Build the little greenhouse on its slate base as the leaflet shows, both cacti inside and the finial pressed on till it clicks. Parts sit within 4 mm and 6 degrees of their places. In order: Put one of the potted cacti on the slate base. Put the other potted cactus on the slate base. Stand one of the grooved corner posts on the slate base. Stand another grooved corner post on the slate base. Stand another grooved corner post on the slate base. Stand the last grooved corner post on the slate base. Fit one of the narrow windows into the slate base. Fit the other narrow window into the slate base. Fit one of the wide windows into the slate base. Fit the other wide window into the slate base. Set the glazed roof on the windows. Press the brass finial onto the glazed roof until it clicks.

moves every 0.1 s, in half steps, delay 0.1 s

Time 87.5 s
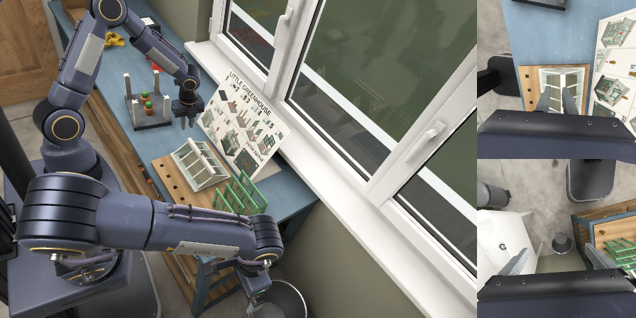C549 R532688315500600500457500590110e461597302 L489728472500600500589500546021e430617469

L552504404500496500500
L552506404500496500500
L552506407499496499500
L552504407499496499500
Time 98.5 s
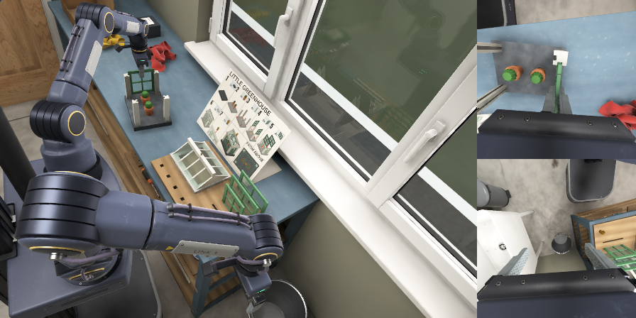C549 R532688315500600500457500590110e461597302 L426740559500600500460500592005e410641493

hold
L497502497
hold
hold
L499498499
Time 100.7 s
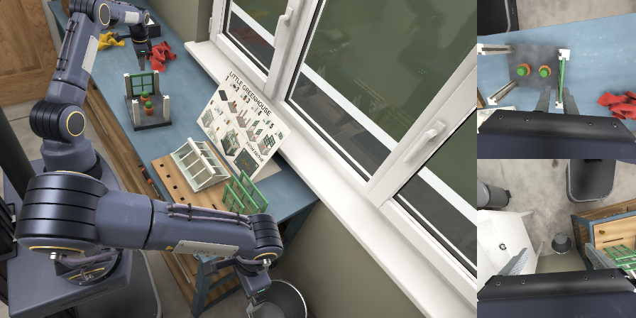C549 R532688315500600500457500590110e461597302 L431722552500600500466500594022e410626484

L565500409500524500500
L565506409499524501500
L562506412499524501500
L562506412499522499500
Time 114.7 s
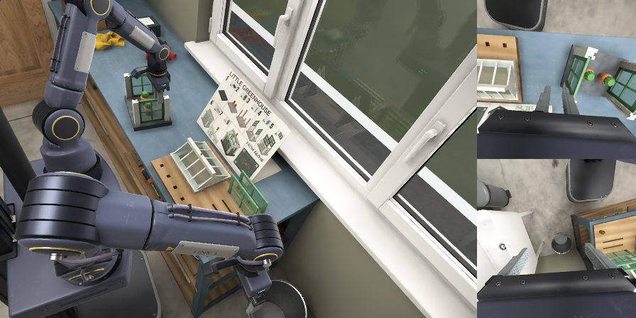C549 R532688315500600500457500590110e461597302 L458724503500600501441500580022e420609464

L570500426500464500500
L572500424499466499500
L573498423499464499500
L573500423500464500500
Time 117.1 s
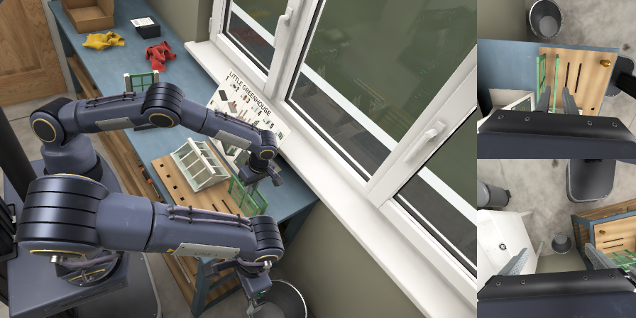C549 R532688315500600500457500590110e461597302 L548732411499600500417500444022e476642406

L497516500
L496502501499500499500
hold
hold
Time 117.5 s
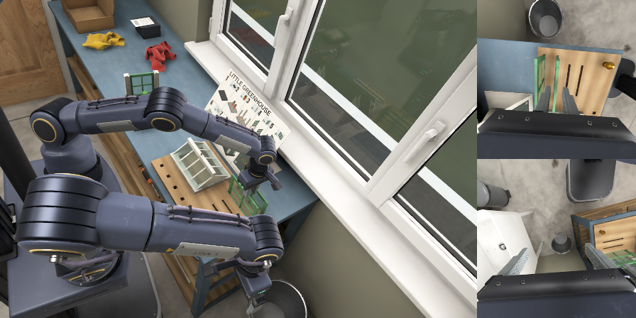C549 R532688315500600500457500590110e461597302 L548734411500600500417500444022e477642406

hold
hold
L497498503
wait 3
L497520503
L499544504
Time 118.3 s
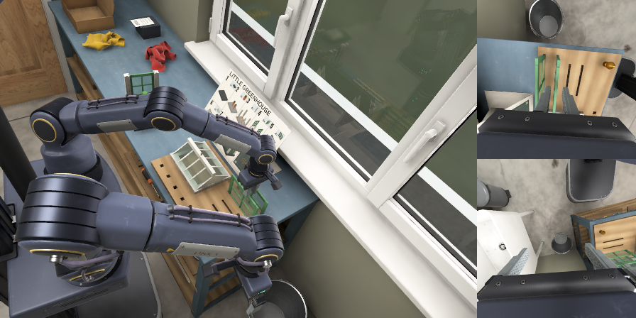C549 R532688315500600500457500590110e461597302 L548735411500600500417500444022e477643406

L497556503
L499548501
L497528500
hold
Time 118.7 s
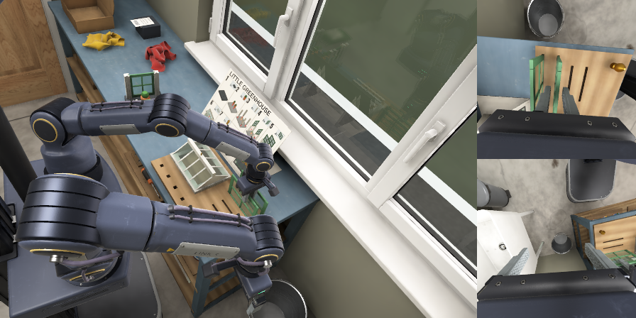C549 R532688315500600500457500590110e461597302 L548746411500600500417500444022e480649406

L496498501
L496498501501500499478
L499498501
hold
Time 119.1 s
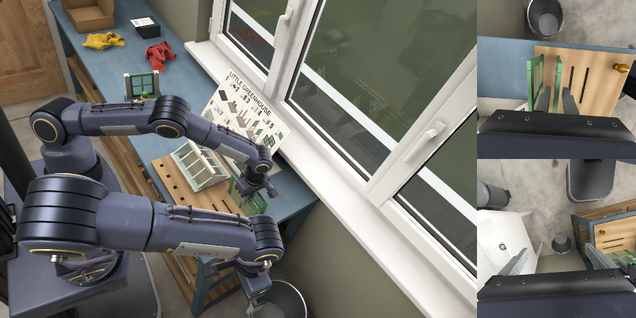C549 R532688315500600500457500590110e461597302 L548746411500600500417500444022e479649406

hold
hold
hold
hold
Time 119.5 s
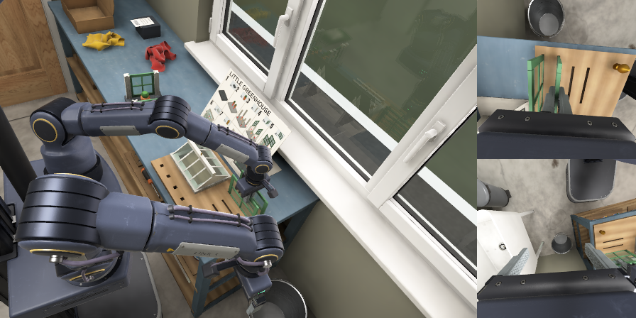C549 R532688315500600500457500590110e461597302 L548746412500600500417500444005e479649406

hold
L497476500
L496450504
L490422513
L477408525
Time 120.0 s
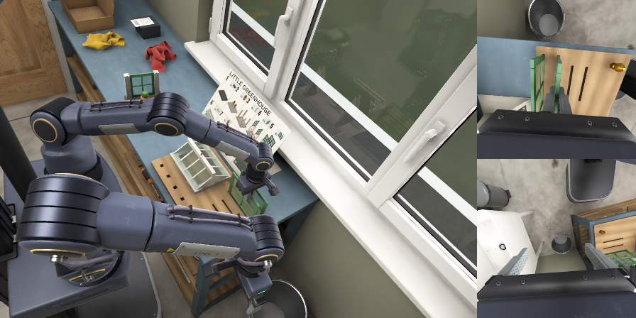C549 R532688315500600500457500590110e461597302 L548739412500600500417501444005e477642406

L461414546499502501500
L448432567499504501500
L438458583
L432474588500502500500
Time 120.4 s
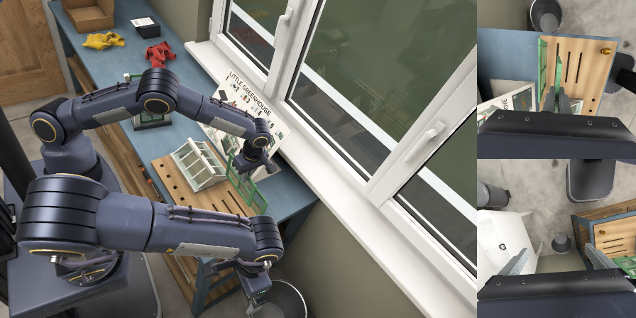C549 R532688315500600500457500590110e461597302 L539723423500600500416500446005e469627413

L430482588500504500500
L431484587501504501500
L431484590501504501500
L431484590500504500500
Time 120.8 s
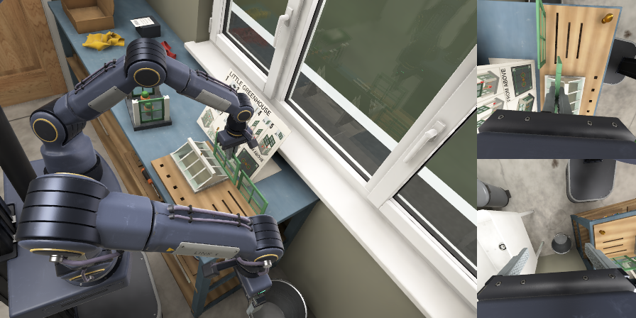C549 R532688315500600500457500590110e461597302 L525719443500600500415500448005e460617423

L430484591500504500500
L431484587
L431482587501504501500
L432482588
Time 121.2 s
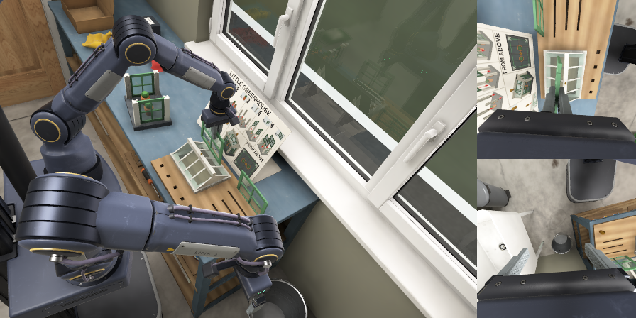C549 R532688315500600500457500590110e461597302 L510716462500600500413500450005e451611434

L432484588500504500500
L431484587
L433484585500502500500
L432484588501504501500
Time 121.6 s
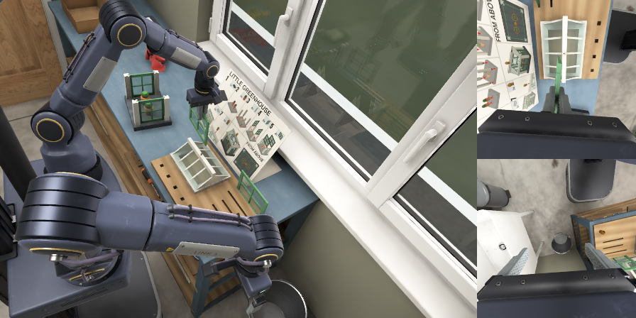C549 R532688315500600500457500590110e461597302 L495712482500600500412500453005e443609444

L431484590
L431484587500504500500
L433484585
L432484588501504499500
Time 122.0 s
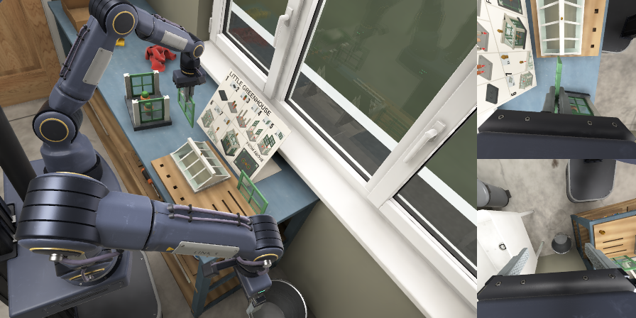C549 R532688315500600500457500590110e461597302 L481709501500600500410500456005e436609453

L434484587503504500500
L431482587501504501500
L433484585
L433484585500502500500
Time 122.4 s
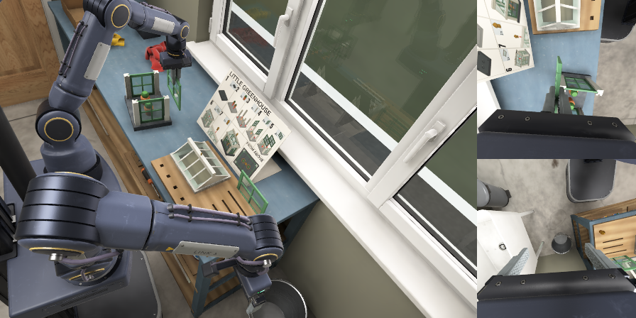C549 R532688315500600500457500590110e461597302 L466706521500600500409500458005e431611461

L437486581500504500500
L441488574
L463506548501502499500
L483522520
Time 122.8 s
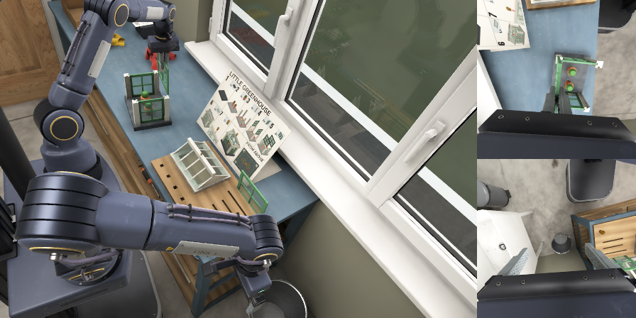C549 R532688315500600500457500590110e461597302 L453704538500600500408500460005e428617470

L494518506
hold
hold
hold
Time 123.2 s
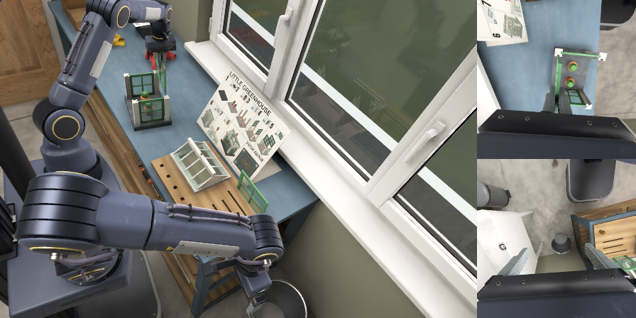C549 R532688315500600500457500590110e461597302 L452707539501600501408501460005e428618471

hold
L499498496
L500498494
hold
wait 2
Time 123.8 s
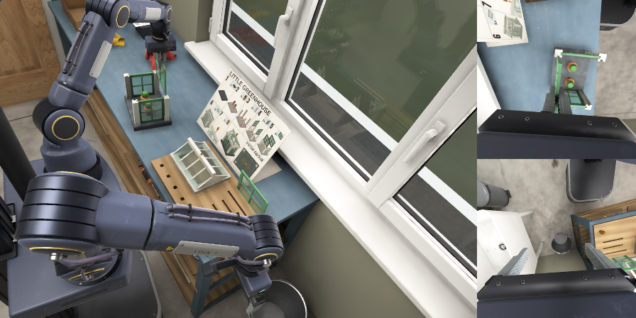C549 R532688315500600500457500590110e461597302 L452707539501600501408501460005e428617470

L499500499
L499504499
L499508499
L497508500
L499508499
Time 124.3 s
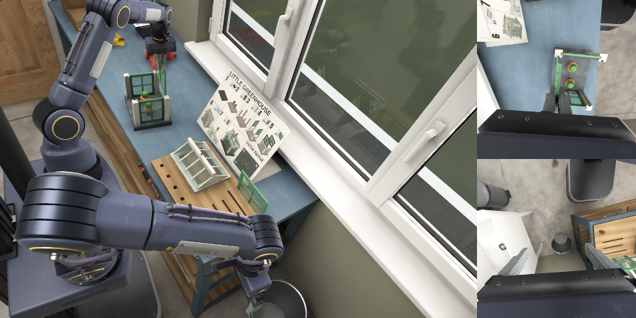C549 R532688315500600500457500590110e461597302 L452709539501600500408501460005e429618471

L499506499
L499506499
L497506497
L497506497
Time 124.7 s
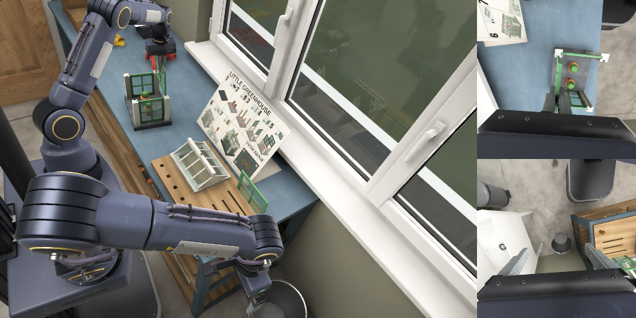C549 R532688315500600500457500590110e461597302 L452710539501600501408501460005e429618471

L499502499
hold
hold
hold
L499514499
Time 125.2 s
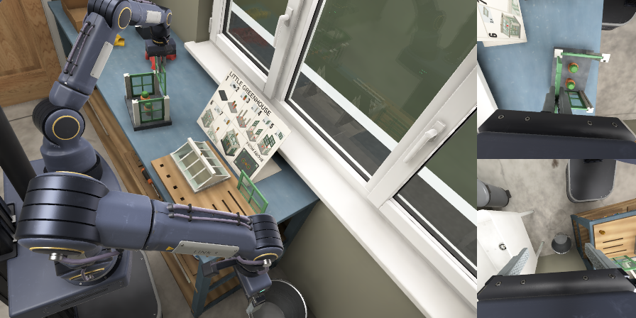C549 R532688315500600500457500590110e461597302 L452711539501600501408501460005e429619471

L499534499
L499556499
L499570499
L499574499
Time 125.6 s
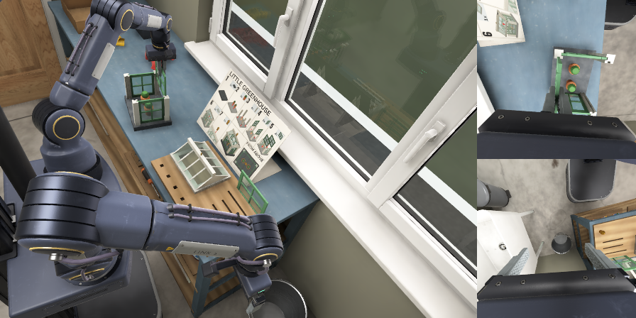C549 R532688315500600500457500590110e461597302 L452721539500600500408501460005e432623475

L499572499
L499568499
L500560497
L499544499501500501500
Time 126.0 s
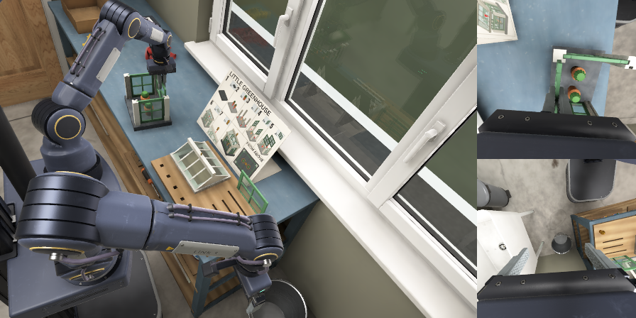C549 R532688315500600500457500590110e461597302 L453736539500600500408501460005e435631479

L499526499
L499510499500500500500
hold
hold
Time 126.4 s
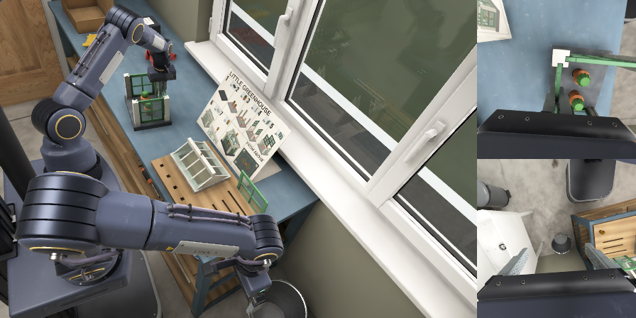C549 R532688315500600500457500590110e461597302 L453742539500600500408500460005e436633480

L499500499500500500517
hold
hold
hold
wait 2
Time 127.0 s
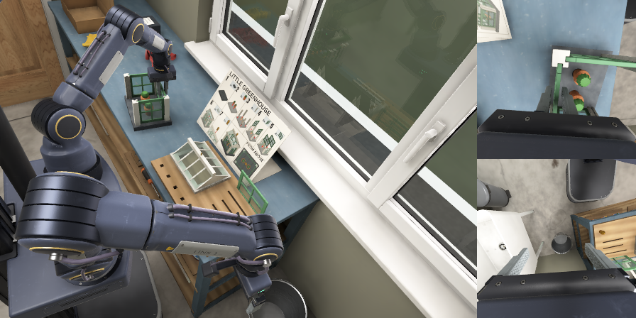C549 R532688315500600500457500590110e461597302 L453742539500600500408500460022e436633481

L499486499
L499464499
L501438496
L507416487
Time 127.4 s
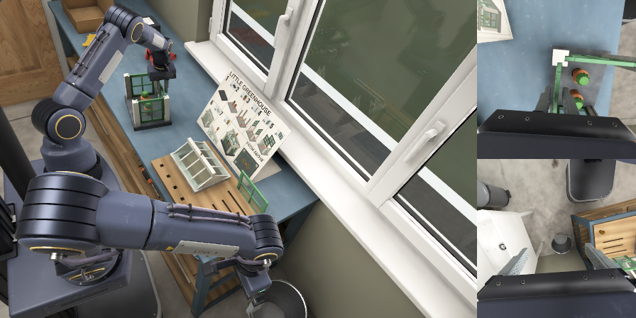C549 R532688315500600500457500590110e461597302 L452737539500600500408500460022e434629478

L524426468
L549464441500498500500
L566490422500496500500
L569500419500496500500
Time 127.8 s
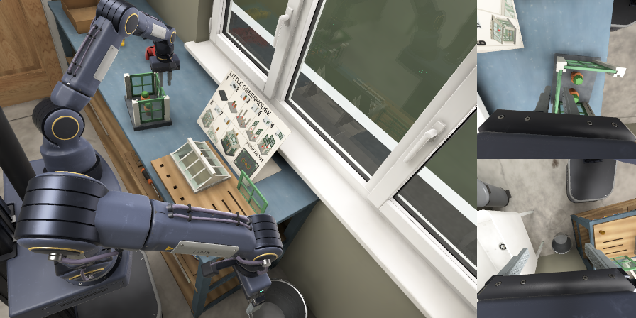C549 R532688315500600500457500590110e461597302 L460725530500600501409501459022e436620469

L569504416500496500500
L570506415
L567504417500496500500
L566504419
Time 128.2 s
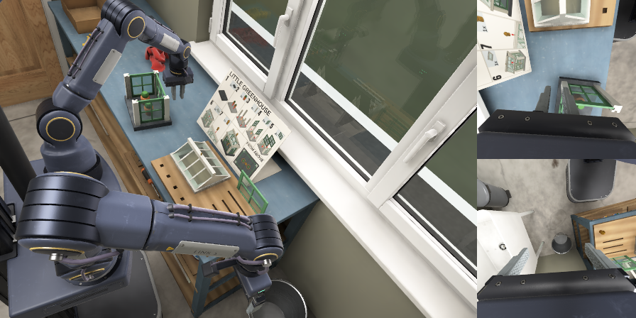C549 R532688315500600500457500590110e461597302 L476726512500600501410500457022e443617459

L569504416499496499500
L569504419
L569504419499496501500
L569504416499496501500
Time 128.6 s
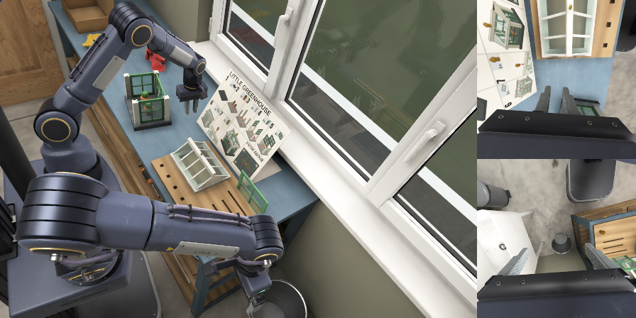C549 R532688315500600500457500590110e461597302 L491727493500600501411500454022e451617449

L566504419
L570504417500498497500
L570504417500496497500
L567504420500496500500
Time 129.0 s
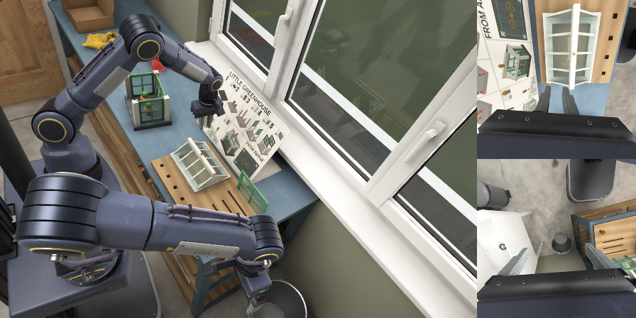C549 R532688315500600500457500590110e461597302 L507728475500600500412500452022e459620439

L567504417500496500500
L567504420499496499500
L570504417499496499500
L569504416
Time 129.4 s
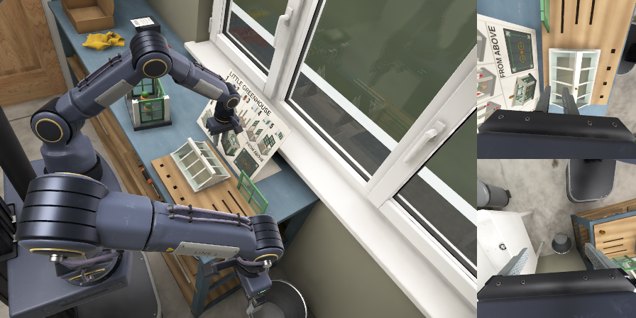C549 R532688315500600500457500590110e461597302 L522730457500600500414500449022e467625428

L566504419500496500500
L569504419
L567504420499498499500
L567504420499496499500
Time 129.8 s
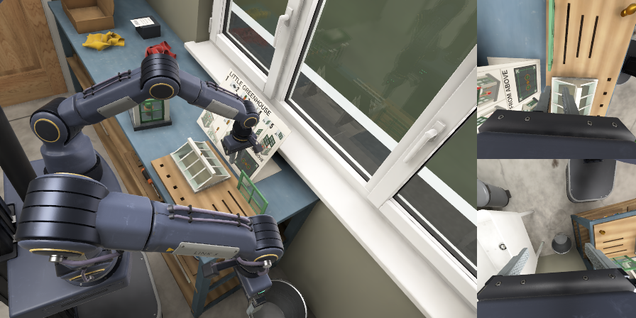C549 R532688315500600500457500590110e461597302 L538731439499600500415500447022e473634419

L569504419
L566504422501496499500
L553506434
L536514454499498499500
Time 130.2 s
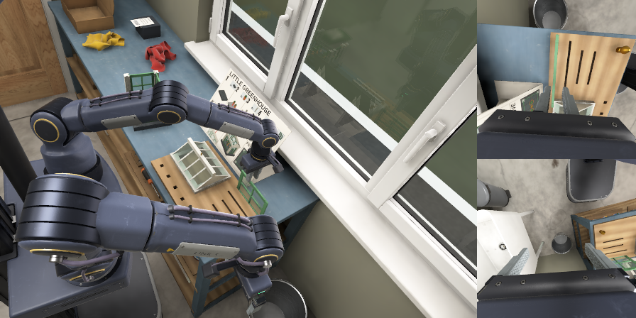C549 R532688315500600500457500590110e461597302 L553732421500600501417500445022e480649411

L519514476
hold
hold
hold
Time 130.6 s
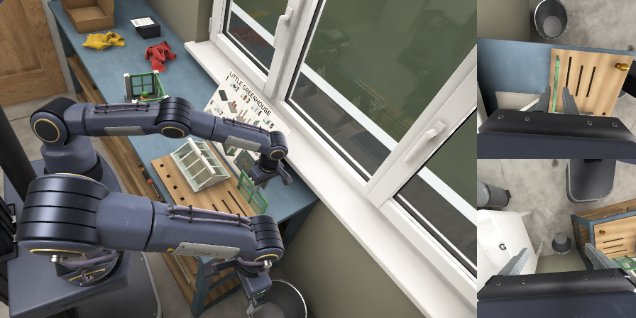C549 R532688315500600500457500590110e461597302 L557734417500600500417500444022e481654411

hold
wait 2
L496498504
hold
L497498503
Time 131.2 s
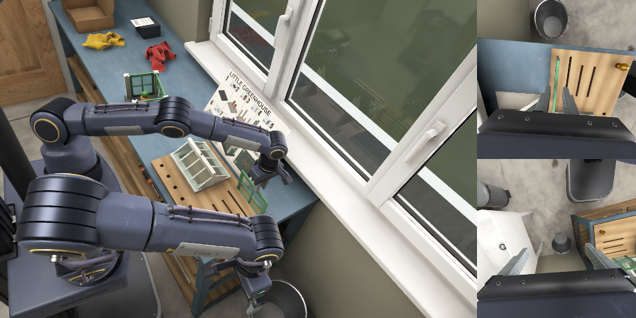C549 R532688315500600500457500590110e461597302 L557734417500600500417500444022e481653411

hold
hold
L497510503
L497524503
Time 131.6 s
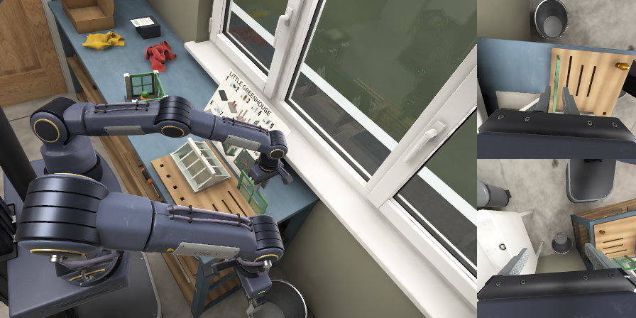C549 R532688315500600500457500590110e461597302 L557735417500600500417500444022e482654411

L499538501
L499546501
L499542501
L497528500
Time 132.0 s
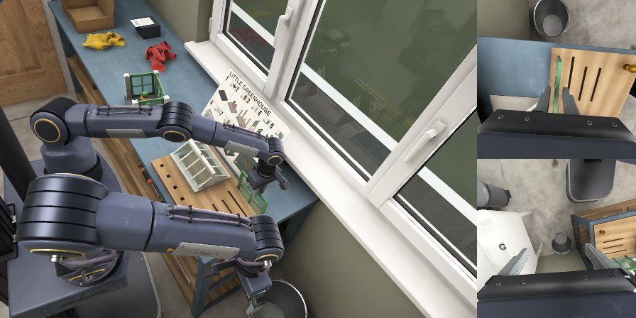C549 R532688315500600500457500590110e461597302 L557744418500600500417500444022e483660412

L496514501
hold
hold
L499498501500500500478
